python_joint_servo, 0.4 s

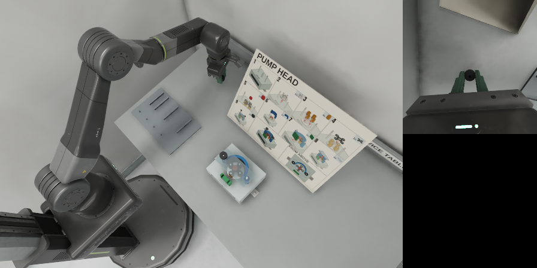R joints -5 61 53 0 66 75, 728 -2 55, 0 0 -100, -94 -34 0, 24. Torso joints 487. Camera 347 -483 941, 16 37 -91, 72 -68 -15
arm.servo_j([-0.094, 1.064, 0.918, 0.001, 1.154, 1.317])
arm.gripper.move(0.024)
torso.move(0.487)

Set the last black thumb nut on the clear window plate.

arm.servo_j([0.004, 0.928, 1.071, 0.001, 1.137, 0.916])
arm.gripper.move(0.000)
